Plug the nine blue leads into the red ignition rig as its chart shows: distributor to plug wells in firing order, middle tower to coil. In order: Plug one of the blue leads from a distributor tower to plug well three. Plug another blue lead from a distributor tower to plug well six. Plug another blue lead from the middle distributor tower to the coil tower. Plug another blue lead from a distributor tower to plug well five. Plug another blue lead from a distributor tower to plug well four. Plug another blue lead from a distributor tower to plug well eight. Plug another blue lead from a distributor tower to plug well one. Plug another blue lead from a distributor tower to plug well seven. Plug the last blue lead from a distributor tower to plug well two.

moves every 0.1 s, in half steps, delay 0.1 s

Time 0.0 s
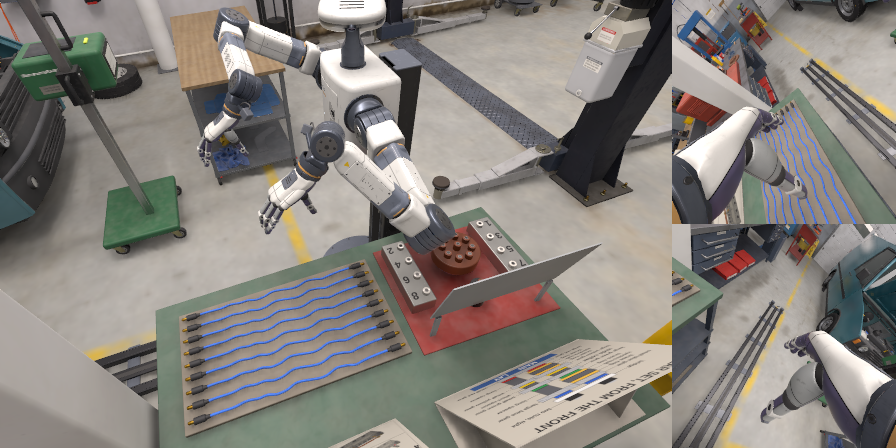C547 R416661469500600500406500467096t515488623i521606624m504606625r487607622l472604602e417601558 L470656401500600500594500533096t515512623i521394624m504394625r487393622l472396602e553662393

hold
Lm500502500
Li498500500m500519499r500511501l500502501
Li496500500m500544485r500542494l502524507
Li495500500m502555462r502564467l506554496
Lm502542456r503552448l507561468
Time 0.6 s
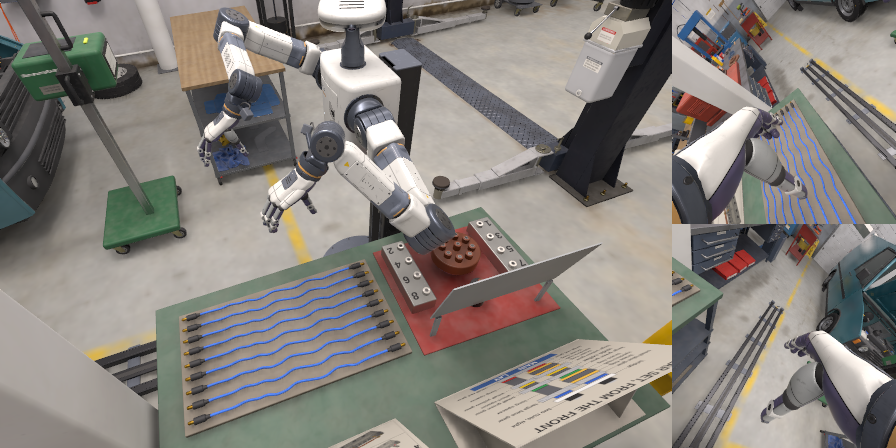C547 R416661469500600500406500467096t515488623i521606624m504606625r487607622l472604602e417601558 L470656401500600500594500533086t515512623i518395624m504427618r487422620l473410608e553662393

Li498500500m502518468r502524456l504538454
Ll502512463
Lm500501494r500500495l500500483
Lm500500496r500499495l501500494
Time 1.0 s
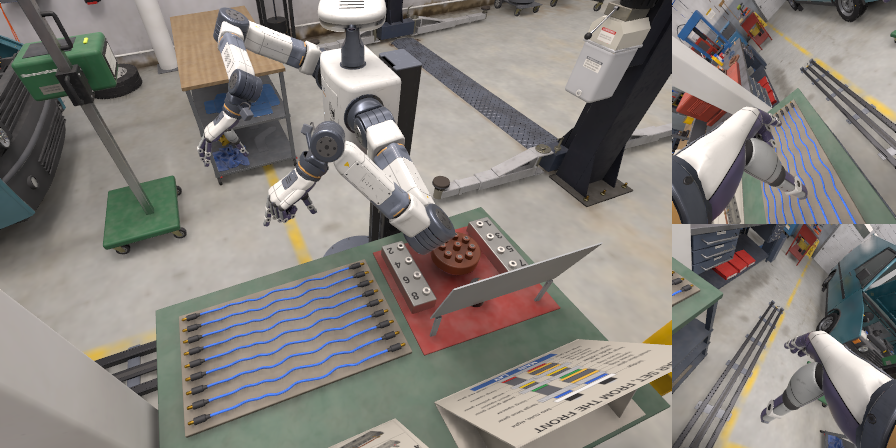C547 R416661469500600500406500467096t515488623i521606624m504606625r487607622l472604602e417601558 L470656401500600500594500533072t515512623i516395624m506456578r490460570l478461563e553662393

Rm500498500 Lr500499496
Ri498500500m500481499r500489501l500498501
Ri496500500m500456485r500458494l502476507
Ri495500500m502445462r502436467l506446496
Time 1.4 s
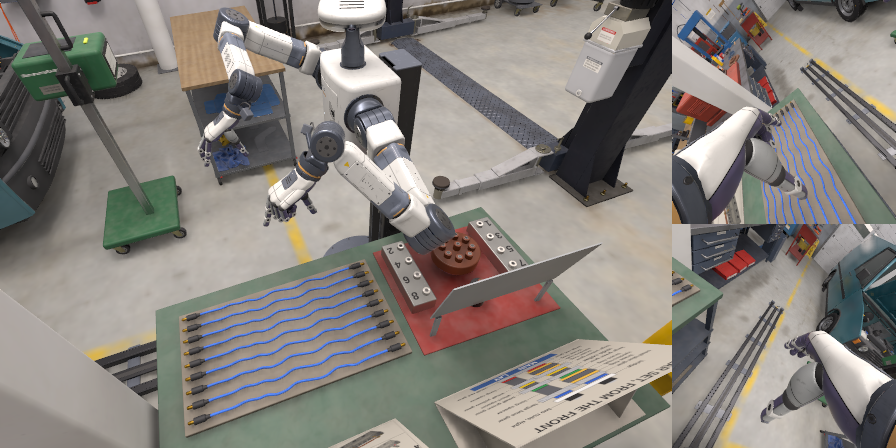C547 R416661469500600500406500467096t515488623i520606624m504595625r487600622l472602603e417601558 L470656401500600500594500533072t515512623i516395624m506456575r490460567l479461559e553662393

Rm502458456r503449447l507439468
Ri498500500m502482468r502476456l504462454
Rl502488463
Rm500499494l500500483
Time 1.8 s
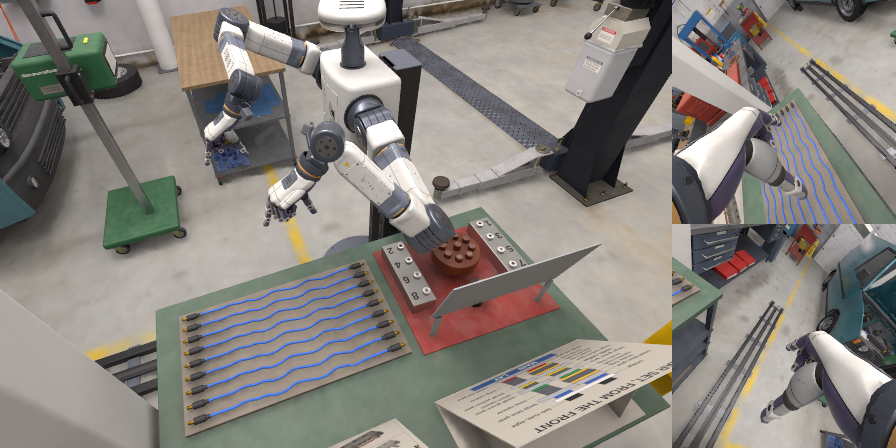C547 R416661469500600500406500467071t515488623i516604624m506544580r490540572l478538570e417601558 L470656401500600500594500533072t515512623i516395624m506456575r490460567l479461559e553662393

Rm500500496r500501495l501500494
Rr500500498
R502502501499502496500r500500498
R505506503498502490500r500500499
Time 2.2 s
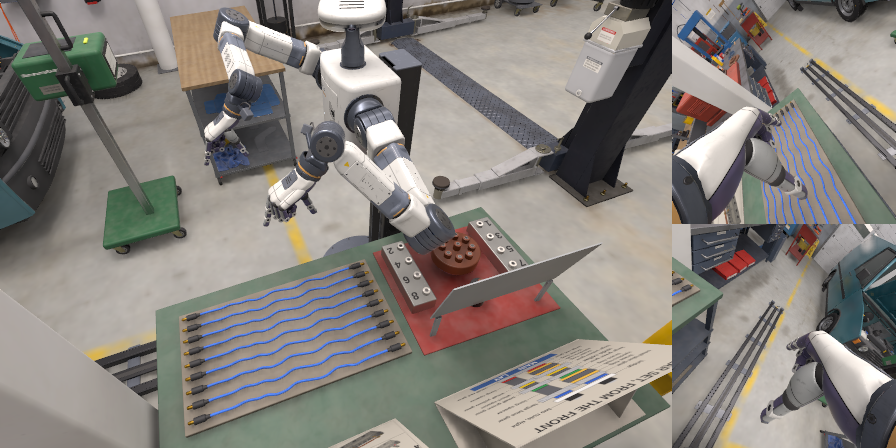C547 R416661469500600500405500467072t515488623i516605624m506544575r490540568l479539560e417601558 L470656401500600500594500533072t515512623i516395624m506456575r490460567l479461559e553662393

R507510504494504483500e494504516
R510514508490506478500e493502522
R513514509488510470500e490506527
R517514508487512464500e488512532
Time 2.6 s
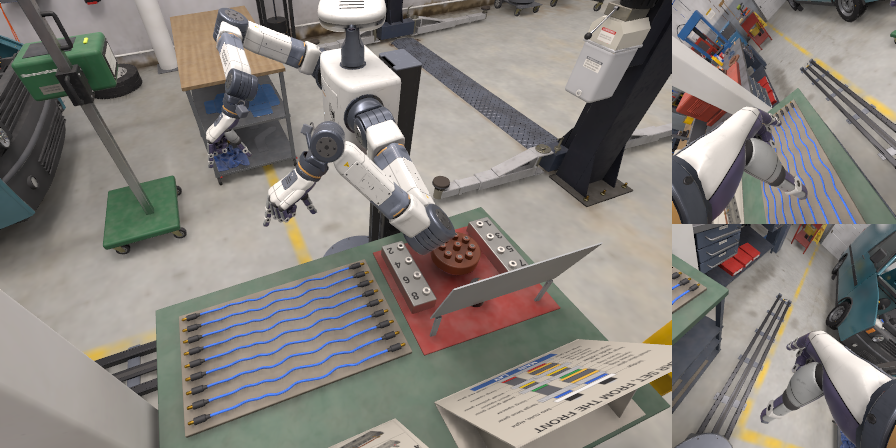C547 R418663470513599495405511470072t515488623i516605624m506544575r490540567l479539559e416602560 L470656401500600500594500533072t515512623i516395624m506456575r490460567l479461559e553662393

R520512507483516457500e487514536
R525508508479520452500e486516543
R527502508477524444500e486520549
R526494506474526439500e485522555
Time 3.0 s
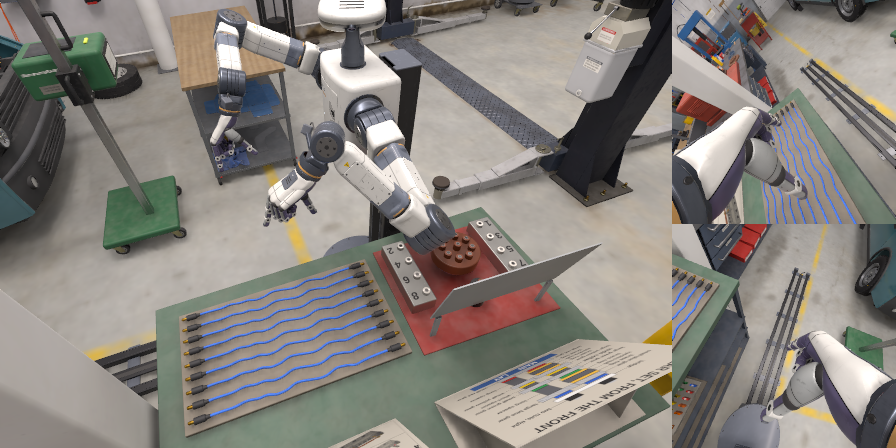C547 R424664471541589479410537479072t515488623i516605624m506544575r490540567l479539559e413604568 L470656401500600500594500533072t515512623i516395624m506456575r490460567l479461559e553662393

R521482503471532435500e487524561
R515470502468538430500e488528565
R504458501466542424500e491530570
R490444502465548420500e494532572
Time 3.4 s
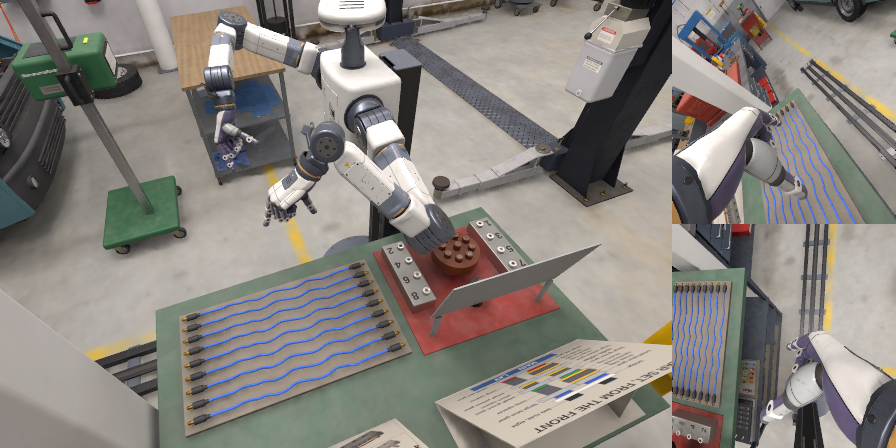C547 R429659470567555450432572487072t515488623i516605624m506544575r490540567l479539559e411609579 L470656401500600500594500533072t515512623i516395624m506456575r490460567l479461559e553662393

R470434504464554416500e497536575
R449428509464558414500e501538578
R423428520463564410500e507542583
R399432532462568409500e513540583
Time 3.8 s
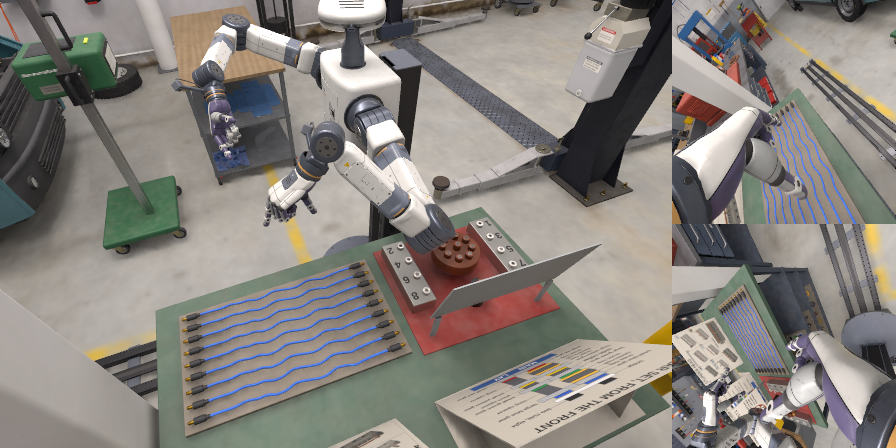C547 R421643470557499418478596483072t515488623i516606624m506544575r490540567l479539559e410616594 L470656401500600500594500533072t515512623i516395624m506456575r490460567l479461559e553662393

R374440549464572406500e517540584
R354456568465576404500e523540583
R342476592465578404500e530540583
R335504614467580403500e535540582
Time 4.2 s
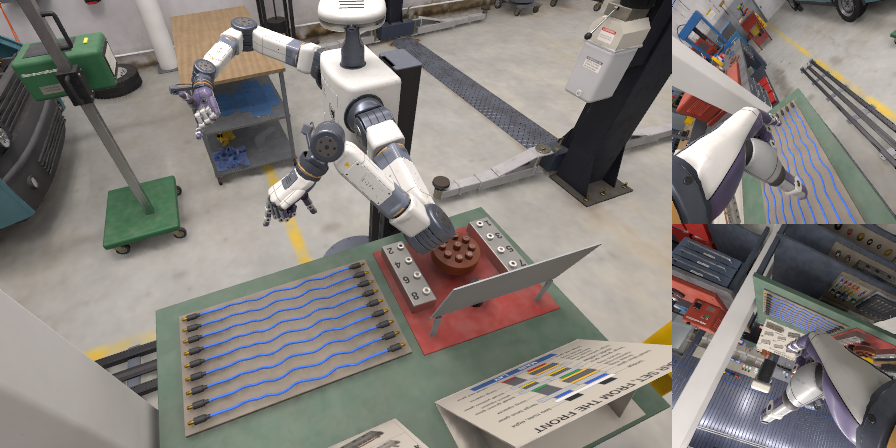C547 R392630481492458410526587458072t515488623i516606624m506544575r490540567l479539559e414623611 L470656401500600500594500533072t515512623i516395624m506456575r490460567l479461559e553662393

R335526637466582401500e541538580
R339550663463588396500
R358562679462592398500
R387562680462592407500
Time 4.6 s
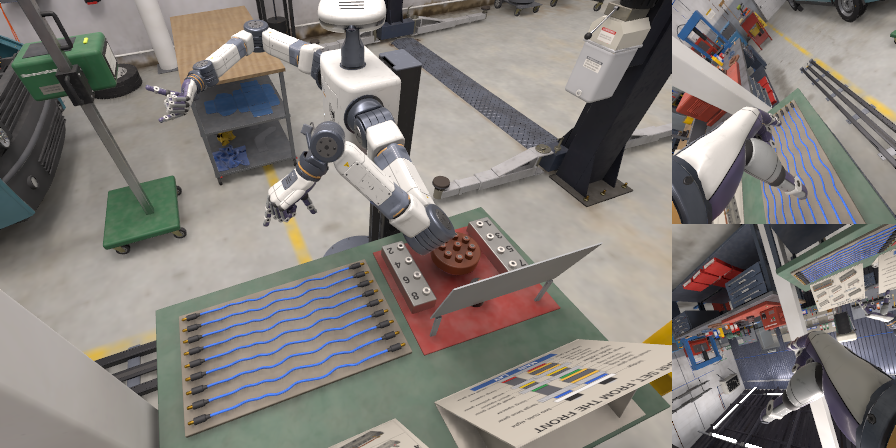C547 R356638512419473447538545419072t515488623i516606624m506544575r490540567l479539559e422631627 L470656401500600500594500533072t515512623i516395624m506456575r490460567l479461559e553662393

R418552670463586419500
R446544658461582429500e537504538
R466538649460580440500e533502533
R485534642459578446500e530504527
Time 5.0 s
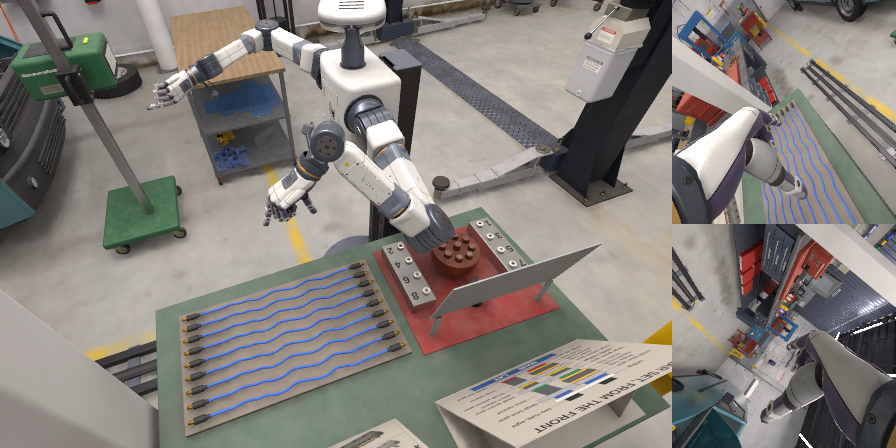C547 R339650549402520505497509400072t515488623i516606624m506544575r490540567l479539559e430634638 L470655401500600500594500533072t515512623i516395624m506456575r490460567l479461559e553662393

R503534631461574452500e529502526
R515534624464572458500
R527532613465570461500
R534530601469566467500
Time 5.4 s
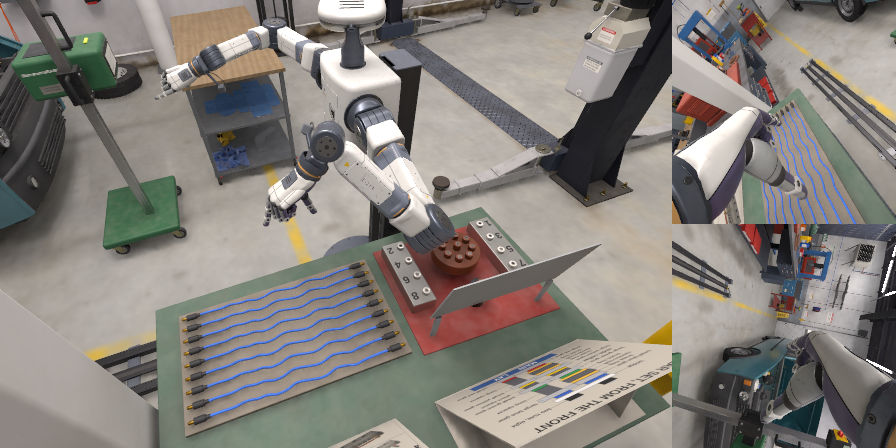C547 R341659578428556540447492416072t515488623i516606624m506544575r490540567l479539559e437635644 L470656401500600500594500533072t515512623i516395624m506456575r490460567l479461559e553662393

R539528589472562470500
R541524578475556475500
R542520568478550479500
R542516557483544482500
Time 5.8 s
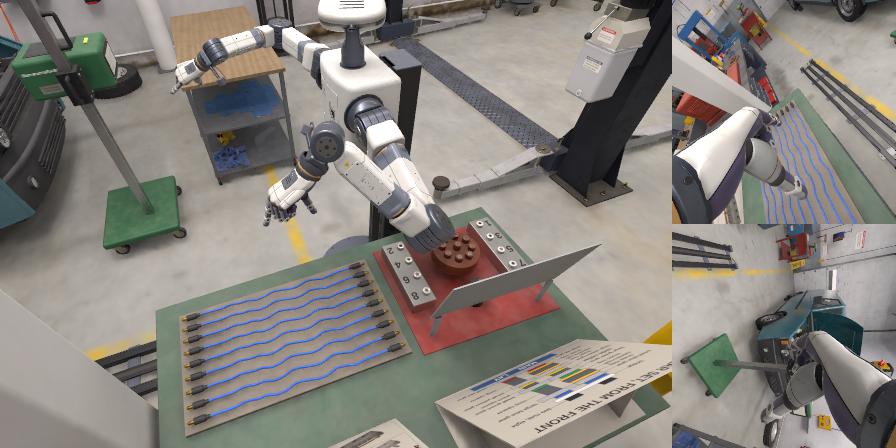C547 R351666596461577551416492446072t515488623i516606624m506544575r490540567l479539559e442636648 L470656401500600500594500533072t515512623i516395624m506456575r490460567l479461559e553662393

R539512546486538485500
R532510537489532488500
R526508530491528490500
R520506522494520491500
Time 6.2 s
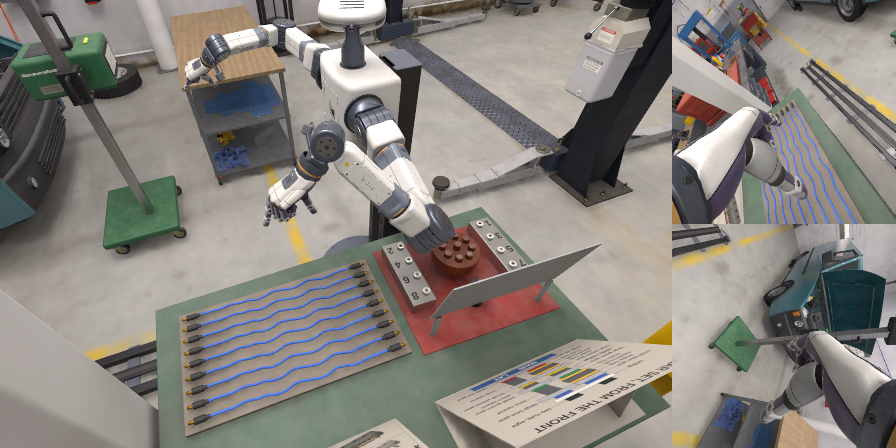C547 R359669605482585550404497471072t515488623i516606624m506544575r490540567l479539559e446637650 L470656401500600500594500533072t515512623i516395624m506456575r490460567l479461559e553662393

R514504513497514495500
R506502507
R502500501
hold
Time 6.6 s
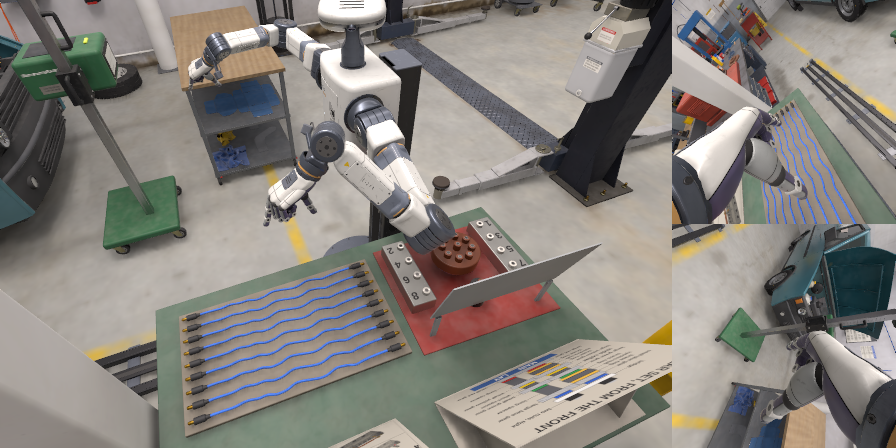C547 R362670608489587549402500479072t515488623i516606624m506544575r490540567l479539559e446637651 L470656401500600500594500533072t515512623i516395624m506456575r490460567l479461559e553662393

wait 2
B501500503
B502500508
B503500515
B504500522
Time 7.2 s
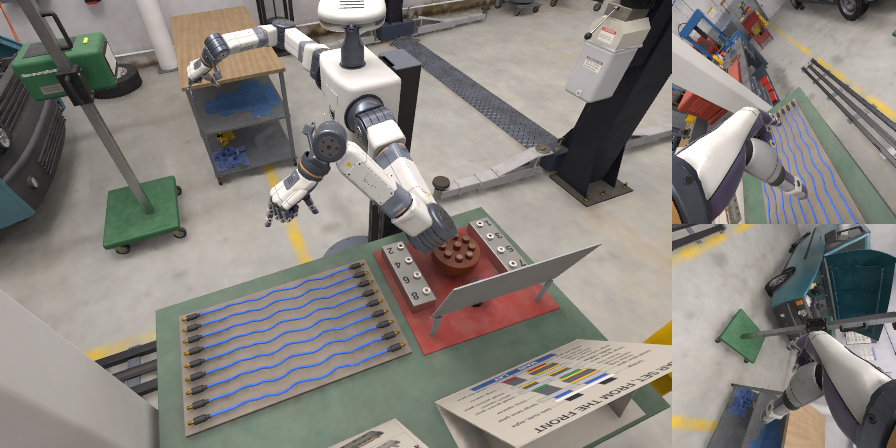C547 R360670605488586549403500477072t515488623i516606624m506544575r490540567l479539559e445637650 L472655400500600500594500534072t515512623i516394624m506456575r490460567l479461559e554662393

B505500528
B507500534
B509500540
B510499546
